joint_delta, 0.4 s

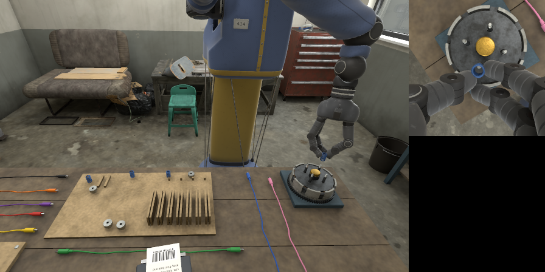R joints 107 -4 -114 102 -69 -3 -40, 675 203 148, 26 -5 -96, -56 -82 -11, 0, tips 0 -12 176, 15 16 178, -15 4 175. Torso joints 732. Base. Camera 1229 -190 579, -82 -1 -57, -2 100 1

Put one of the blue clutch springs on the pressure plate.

R497498496498504498504500t500507497i500491497m500500500 B500500500
